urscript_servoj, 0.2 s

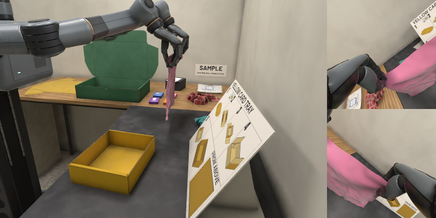R joints 89 27 -63 75 56 -82 62, 695 52 305, 0 0 -100, 100 5 0, 0, tips 16 35 125, 24 49 124, 6 48 125, -13 48 121. L joints 71 68 -50 89 71 -73 35, 703 292 318, 0 0 -100, -100 3 0, 0, tips 16 -36 122, 23 -46 123, 6 -49 124, -13 -48 121. Torso joints 634. Base. Camera 803 -809 444, -15 92 -35, 99 16 1
servoj([1.5458, 0.4683, -1.1010, 1.3120, 0.9818, -1.4353, 1.0838]) # right
rq_move(255) # right
set_thumb([0.016, 0.035, 0.125]) # right
set_index([0.024, 0.049, 0.124]) # right
set_middle([0.006, 0.048, 0.125]) # right
set_ring([-0.013, 0.048, 0.121]) # right
servoj([1.2383, 1.1852, -0.8803, 1.5517, 1.2377, -1.2810, 0.6111]) # left
rq_move(255) # left
set_thumb([0.016, -0.036, 0.122]) # left
set_index([0.023, -0.046, 0.123]) # left
set_middle([0.006, -0.049, 0.124]) # left
set_ring([-0.013, -0.048, 0.121]) # left
set_torso([0.634])
set_base([0.000, 0.000, 0.0000])

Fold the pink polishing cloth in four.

servoj([1.5593, 0.4400, -1.1046, 1.2358, 0.9857, -1.4081, 1.0468]) # right
set_thumb([0.018, 0.052, 0.119]) # right
set_index([0.023, 0.041, 0.121]) # right
set_middle([0.006, 0.044, 0.123]) # right
servoj([1.2638, 1.1382, -0.8926, 1.4763, 1.2279, -1.2774, 0.5809]) # left
rq_move(254) # left
set_thumb([0.018, -0.045, 0.120]) # left
set_index([0.023, -0.041, 0.121]) # left
set_middle([0.006, -0.047, 0.123]) # left
set_ring([-0.013, -0.049, 0.121]) # left
